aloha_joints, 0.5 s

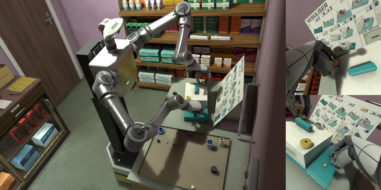R joints 58 51 -79 124 28 -50 81, 565 -28 62, -5 29 -95, 90 43 9, 4, tips 17 41 134, 26 61 135, 7 61 134, -11 43 72. L joints 102 61 -120 136 45 -73 133, 563 198 130, 0 0 -100, -92 -40 0, 31, tips 15 -27 134, 25 -74 136, 6 -74 135, -11 -44 71. Torso joints 666. Base. Camera 832 -1060 1168, -39 65 -65, 91 37 -18
[1.782, 1.064, -2.095, 2.379, 0.787, -1.276, 2.314, 0.30, 0.015, -0.027, 0.134, 0.025, -0.074, 0.136, 0.006, -0.074, 0.135, -0.011, -0.044, 0.071, 1.005, 0.898, -1.382, 2.156, 0.486, -0.867, 1.413, 0.04, 0.017, 0.041, 0.134, 0.026, 0.061, 0.135, 0.007, 0.061, 0.134, -0.011, 0.043, 0.072, 0.666, 0.000, 0.000, 0.000]

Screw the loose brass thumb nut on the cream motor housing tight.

[1.785, 1.064, -2.093, 2.371, 0.794, -1.271, 2.307, 0.30, 0.015, -0.027, 0.134, 0.025, -0.074, 0.136, 0.006, -0.074, 0.136, -0.011, -0.044, 0.071, 0.991, 0.890, -1.389, 2.140, 0.481, -0.860, 1.411, 0.00, 0.017, 0.047, 0.132, 0.025, 0.057, 0.134, 0.007, 0.059, 0.134, -0.011, 0.043, 0.070, 0.664, 0.000, 0.000, 0.000]
